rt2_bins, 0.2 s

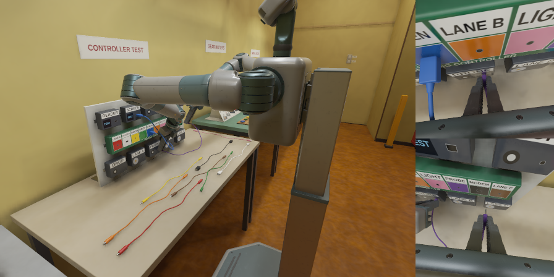R 618 -217 200, 50 0 -87, 0 -100 0, 9. L 675 -26 76, 49 0 -87, 0 -100 0, 9. Base. Camera -108 846 564, 45 -82 -35, -88 -48 1

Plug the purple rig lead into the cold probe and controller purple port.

0 128 128 128 128 128 128 255 132 128 128 128 128 128 255 128 128 128
